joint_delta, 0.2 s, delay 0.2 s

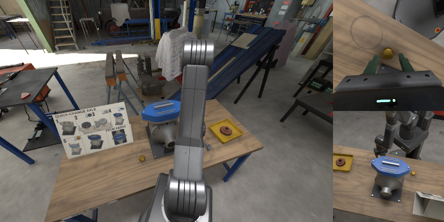R joints -8 48 121 -1 10 -55, 371 -20 61, 0 0 -100, -90 43 0, 56. Torso joints 465. Camera -88 23 793, 72 20 -67, 27 -96 0

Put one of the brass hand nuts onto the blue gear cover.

R500514496498490502500
